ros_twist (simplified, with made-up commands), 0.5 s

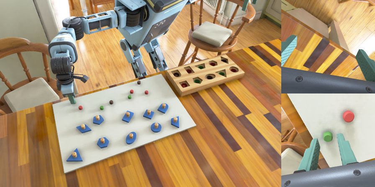R 221 -776 47, 0 0 -100, 85 -52 0, 33. L 487 291 246, 0 0 -100, 0 100 0, 110. Base. Camera 951 -1018 853, -49 46 -74, 69 73 0

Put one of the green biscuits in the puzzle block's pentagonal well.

right_twist: {linear: {x: -0.001, y: 0.001, z: -0.023}, angular: {x: 0.00, y: 0.00, z: 0.00}}
right_gripper: {position: 0.033}
left_twist: {linear: {x: 0.000, y: 0.000, z: 0.000}, angular: {x: 0.00, y: 0.00, z: 0.00}}
left_gripper: {position: 0.110}
cmd_vel: {linear: {x: 0.000, y: 0.000}, angular: {z: 0.000}}
